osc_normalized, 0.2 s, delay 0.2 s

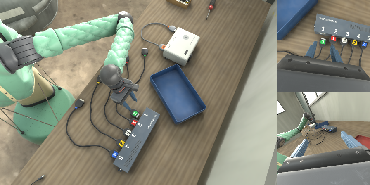R 687 -35 248, -7 100 -7, 99 6 -12, 110. L 513 607 127, 40 25 -88, 54 -84 0, 44. Camera 821 482 1014, -36 19 -92, 43 90 2

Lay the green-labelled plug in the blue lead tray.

[0.000, 0.000, 0.000, 0.000, 0.000, 0.000, -1.00, 0.000, -0.018, -0.083, -0.002, 0.007, 0.010, 0.08]
